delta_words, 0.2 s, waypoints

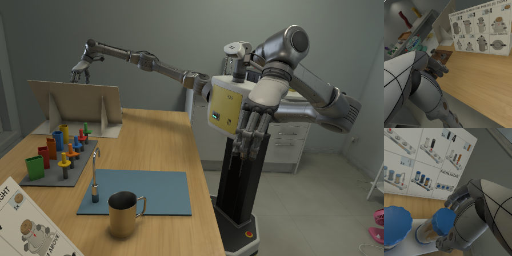R -627 425 1515, 0 100 0, -44 0 -90, 66, tips 12 10 134, 26 92 135, 7 92 136, -11 43 71. L 153 234 516, 0 100 0, 49 0 87, 104, tips 9 10 133, 25 -112 135, 6 -113 135, -11 -113 131. Base. Camera 601, 4 39 92, 99 -10 0

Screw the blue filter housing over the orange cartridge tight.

R down 1 near 1 tipaway 0 close 2t500502500i500499500m500498500 L left 1 down 1 near 1 tipaway 0 B500500500
